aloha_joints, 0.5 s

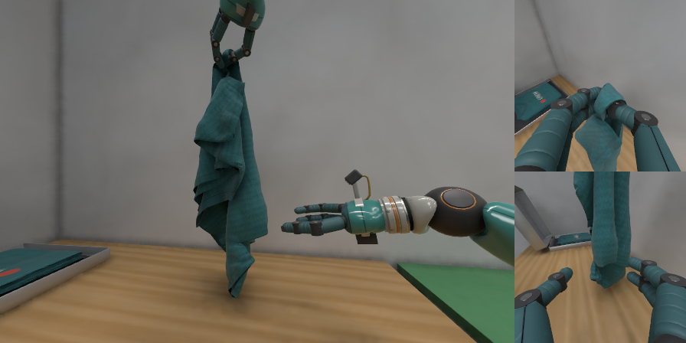R joints 25 43 -7 105 92 -43 49, 543 -175 218, 61 77 -18, 79 -62 1, 79, tips 0 -49 145, 12 47 147, -12 47 147. L joints 134 12 -82 35 -120 85 -23, 646 -32 591, 85 30 -42, 34 -94 0, 0, tips 0 9 145, 12 -5 148, -12 -7 148. Torso joints 487. Base. Head -12 0. Camera 196 -19 318, 98 -21 0, -21 -98 0
[2.336, 0.211, -1.429, 0.606, -2.089, 1.481, -0.398, 0.00, 0.000, 0.009, 0.145, 0.012, -0.005, 0.148, -0.012, -0.007, 0.148, 0.428, 0.755, -0.120, 1.830, 1.603, -0.742, 0.861, 0.63, 0.000, -0.049, 0.145, 0.012, 0.047, 0.147, -0.012, 0.047, 0.147, 0.487, 0.000, 0.000, 0.000, -0.208, -0.001]

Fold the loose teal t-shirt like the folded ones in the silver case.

[2.336, 0.211, -1.429, 0.608, -2.089, 1.481, -0.397, 0.00, 0.000, -0.021, 0.126, 0.012, 0.023, 0.132, -0.012, 0.020, 0.133, 0.580, 0.688, -0.154, 1.605, 1.750, -0.885, 0.652, 0.64, 0.000, -0.050, 0.145, 0.012, 0.048, 0.147, -0.012, 0.048, 0.147, 0.488, 0.000, 0.000, 0.000, -0.208, 0.000]
